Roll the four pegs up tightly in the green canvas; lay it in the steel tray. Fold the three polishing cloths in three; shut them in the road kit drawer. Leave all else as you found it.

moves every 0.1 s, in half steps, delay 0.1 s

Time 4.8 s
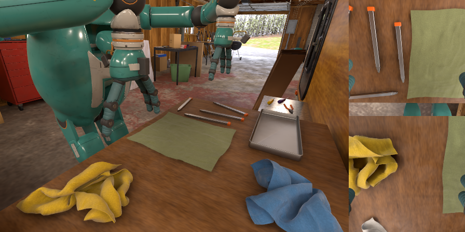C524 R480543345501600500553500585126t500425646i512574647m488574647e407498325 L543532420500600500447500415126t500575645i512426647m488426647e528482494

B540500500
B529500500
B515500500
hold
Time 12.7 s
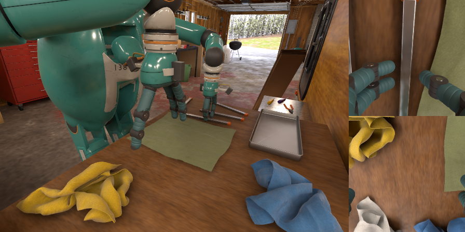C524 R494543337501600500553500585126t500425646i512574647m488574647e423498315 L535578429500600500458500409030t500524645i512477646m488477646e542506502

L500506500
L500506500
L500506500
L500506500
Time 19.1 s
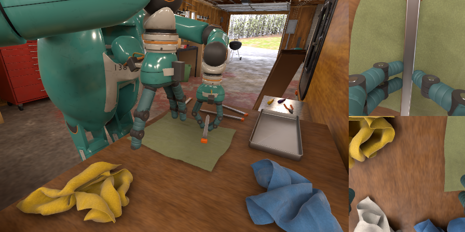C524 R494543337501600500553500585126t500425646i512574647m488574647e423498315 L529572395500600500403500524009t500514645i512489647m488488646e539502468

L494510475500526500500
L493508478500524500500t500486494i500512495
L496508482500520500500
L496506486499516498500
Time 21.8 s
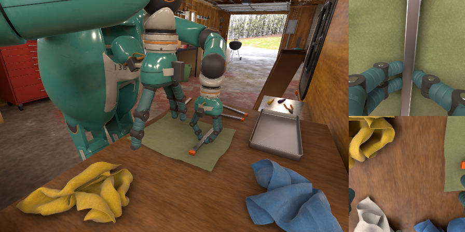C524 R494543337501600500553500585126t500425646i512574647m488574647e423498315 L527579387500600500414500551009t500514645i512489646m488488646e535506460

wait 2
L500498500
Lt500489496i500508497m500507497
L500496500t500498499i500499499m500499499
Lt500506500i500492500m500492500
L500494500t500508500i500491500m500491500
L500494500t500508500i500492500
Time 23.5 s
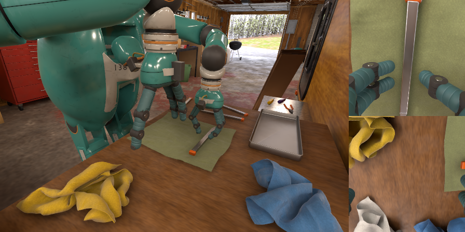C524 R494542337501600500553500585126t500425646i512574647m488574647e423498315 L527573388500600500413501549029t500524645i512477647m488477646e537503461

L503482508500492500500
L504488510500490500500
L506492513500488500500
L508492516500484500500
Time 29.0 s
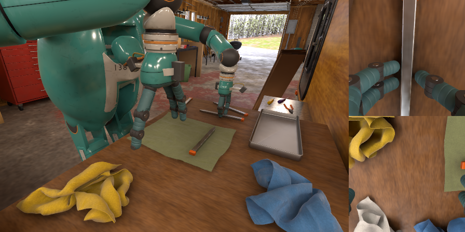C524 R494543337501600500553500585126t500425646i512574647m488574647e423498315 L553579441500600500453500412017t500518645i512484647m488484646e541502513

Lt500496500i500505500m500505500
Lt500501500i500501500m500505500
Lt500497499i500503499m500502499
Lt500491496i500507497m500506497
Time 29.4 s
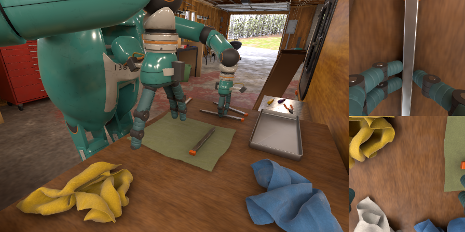C524 R494542337501600500553500585126t500425646i512574647m488574647e423498315 L553579441500600500453500412012t500516646i512487647m488488647e541502513

Lt500485494i500510496m500509496
Lt500485494i500511496m500510496
Li500511495
Li500512495
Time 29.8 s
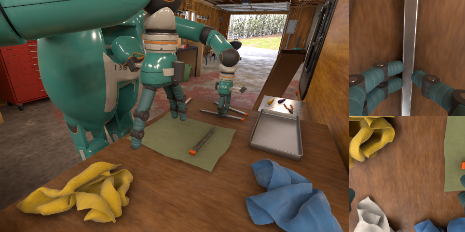C524 R494543337501600500553500585126t500425646i512574647m488574647e423498315 L553579442500600500453500412009t500514645i512488647m488488646e541502513

Lm500511495
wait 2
L498490501
L497478499
L496470498
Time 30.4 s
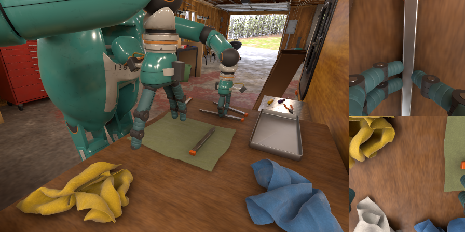C524 R494543337501600500553500585126t500425646i512574647m488574647e423498315 L553579442500600500453500412009t500514645i512488646m488488646e541501513

L495468496
L497474495500498500500
L496480493500496500500
L493488493501494502500
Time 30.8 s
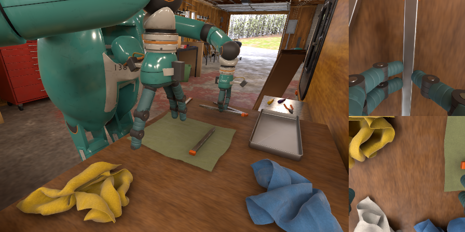C524 R494542337501600500553500585126t500425646i512574647m488574647e423498315 L552573441501600500453500412009t500514645i512488646m488488646e541499513

L493490488501490502500
L491490482500484500500
L486490478500480500500
L485492476500476500500
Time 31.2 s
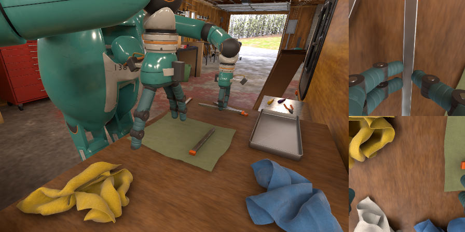C524 R494543337501600500553500585126t500425646i512574647m488574647e423498315 L551570439500600500459500409009t500514645i512488646m488488646e542498511

L484494475500472500500
L482494471500470500500
L484494470500468500500
L482494467498466501500
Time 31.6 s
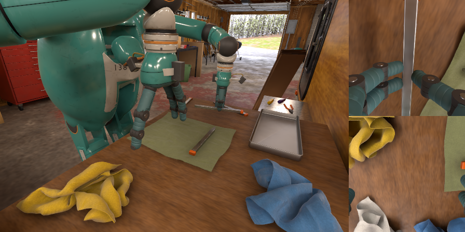C524 R494543337501600500553500585126t500425646i512574647m488574647e423498315 L548569433500600500477500403009t500514645i512488646m488488646e543499506

L479494466498464501500
L479494466500464500500
L481496465500464500500
L481498465500464500500
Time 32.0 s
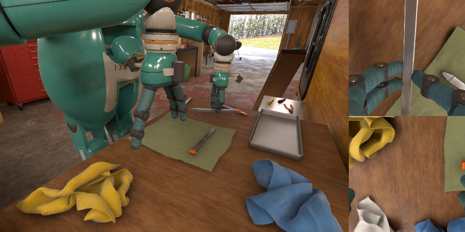C524 R494542337501600500553500585126t500425646i512574647m488574647e423498315 L543567425500600500506500400009t500514645i512488646m488488646e543501499

L479498466500464500500
L480498468500468500500
L480498468500470500500
L481500465500470500500
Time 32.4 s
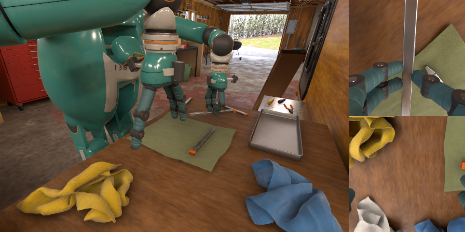C524 R494543337501600500553500585126t500425646i512574647m488574647e423498315 L539567419500600500530500404009t500514645i512488646m488488646e543503492

L480500463500468500500
L477502460500466500500
L475502456498466501500
L474504455498466501500
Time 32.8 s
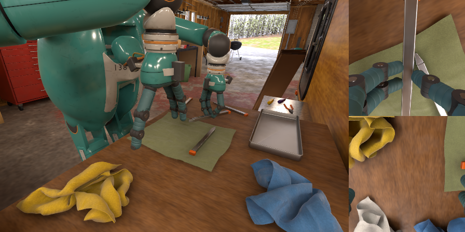C524 R494543337501600500553500585126t500425646i512574647m488574647e423498315 L534567410501600500554500416009t500514645i512488646m488488646e542506484

L476504454500464500500
L477506455500466500500
L477506460500468500500
L480508463500472500500
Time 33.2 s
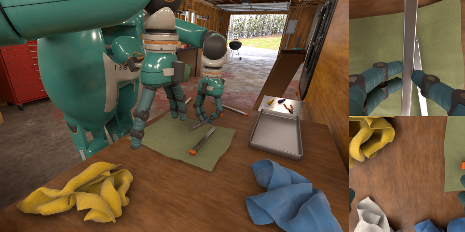C524 R494543337501600500553500585126t500425646i512574647m488574647e423498315 L530568401500600500572500431009t500514645i512488646m488488646e540508473

L483508468500478500500
L487508475500484500500
L491508482500490500500
L494514490
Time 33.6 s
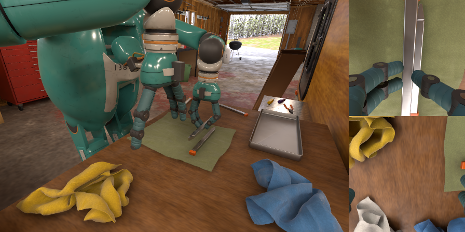C524 R494543337501600500553500585126t500425646i512574647m488574647e423498315 L525570393500600500585500447009t500514645i512488646m488488646e537510466

L497518495
L499520498
L499516498
L499510498
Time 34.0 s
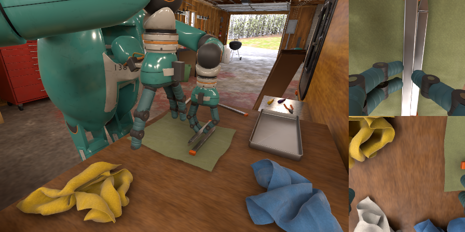C524 R494543337501600500553500585126t500425646i512574647m488574647e423498315 L524573391500600500586500449009t500514645i512488646m488488646e535512465

hold
hold
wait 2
L500502500
L498504501
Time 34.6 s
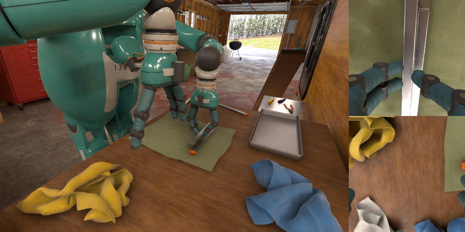C524 R494543337501600500553500585126t500425646i512574647m488574647e423498315 L524575391500600500586500448009t500514645i512488646m488488646e535513464

L498506501
L500504500500502500500
L500504500
hold
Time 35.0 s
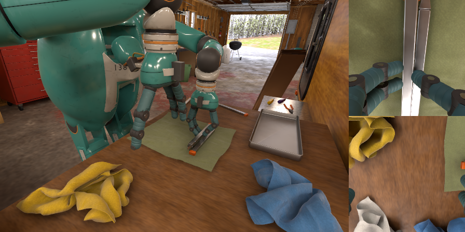C524 R494543337501600500553500585126t500425646i512574647m488574647e423498315 L524576391500600500585500448009t500514645i512488646m488488646e535513464

hold
hold
Lt500493497i500506498m500505498
Lt500499500i500501500m500500501
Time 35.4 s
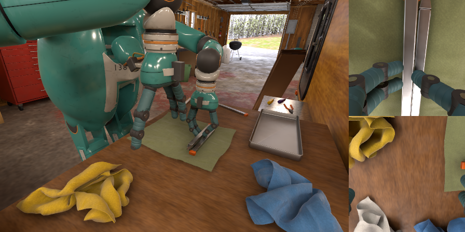C524 R494543337501600500553500585126t500425646i512574647m488574647e423498315 L524576391500600500585500448009t500514645i512488646m488488646e535513464

Lt500502500i500499500m500499500
Lt500503500i500497500m500498500
Lt500503499i500496499m500497499
Lt500506500i500492500m500492500
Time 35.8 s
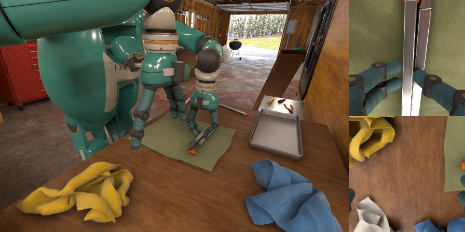C524 R494542337501600500553500585126t500425646i512574647m488574647e423498315 L524576391500600500585500448014t500517645i512486647m488486647e535513464

Li500493500
hold
Lm500497500
hold
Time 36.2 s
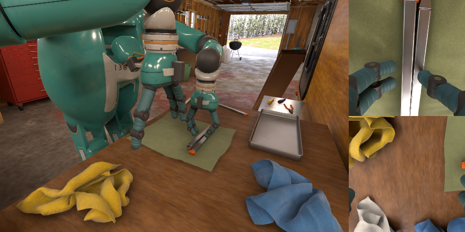C524 R494543337501600500553500585126t500425646i512574647m488574647e423498315 L524576391500600500585500448026t500522645i512479647m488479647e535513464

Lt500501500
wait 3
L501492502t500501500i500499500m500499500
L500482504500502500500
L500476504500504500500i500499500
L502474503500506500500
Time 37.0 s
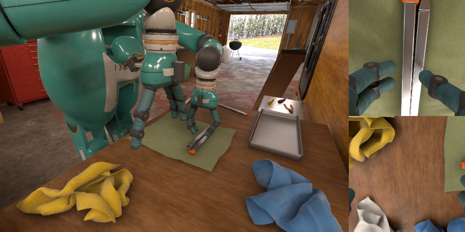C524 R494543337501600500553500585126t500425646i512574647m488574647e423498315 L524574391500600500585500447029t500524645i512478647m488477647e535512465

L503478505500506500500
L504484507500506500500
L506490510500510500500
L507492512500512500500
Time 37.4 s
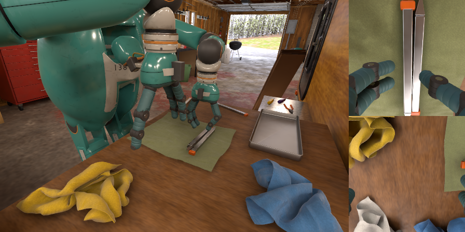C524 R494543337501600500553500585126t500425646i512574647m488574647e423498315 L525570393500600500583500444030t500524645i512477647m488477647e537510466

L509494515500514500500
L512494519500518500500
L515494524500520500500
L516494525500522500500
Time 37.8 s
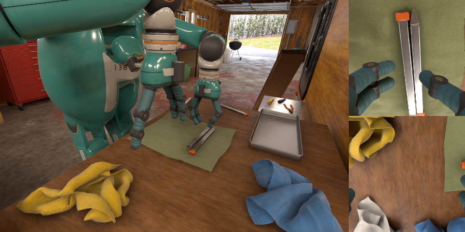C524 R494543337501600500553500585126t500425646i512574647m488574647e423498315 L527568396500600500576500435030t500524645i512477647m488477647e538508469

L518494529500524500500
L519494531500526500500
L522494531500528500500
L521494534500530500500
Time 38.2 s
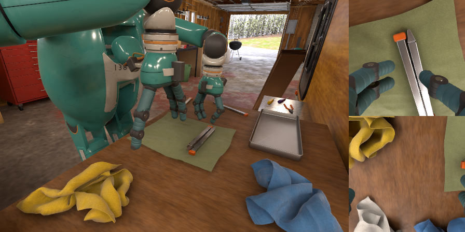C524 R494543337501600500553500585126t500425646i512574647m488574647e423498315 L530567402500600500563499422030t500524645i512477647m488477647e541506476

L523496537500532500500
L523496537500532500500
L524496539500532500500
L524496539502532499500
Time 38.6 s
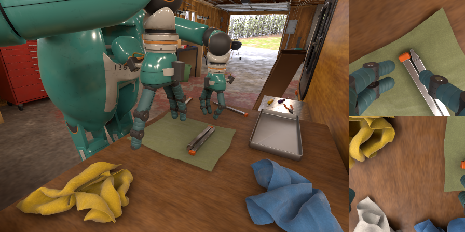C524 R494543337501600500553500585126t500425646i512574647m488574647e423498314 L535566410500600499543499410030t500524645i512477647m488477647e543504484

L525498541502534499500
L525498541500534500500
L528498541500534500500
L527496540500534500500
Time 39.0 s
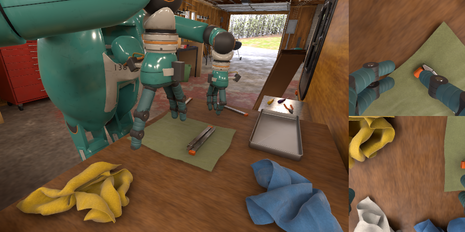C524 R494543337501600500553500585126t500425646i512574647m488574647e423498314 L540565418500600500521500402030t500524645i512477647m488477647e544502493

L525498541500534500500
L525498541500532500500
L525498541500532500500
L524498539500530500500
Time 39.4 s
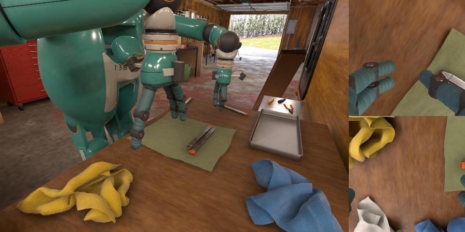C524 R494543337501600500553500585126t500425646i512574647m488574647e423498314 L546564428500600500493500400030t500524645i512477647m488477647e543499502

L523500537502530499500
L523500537502530499500
L525502541500530500500
L528502541500530500500
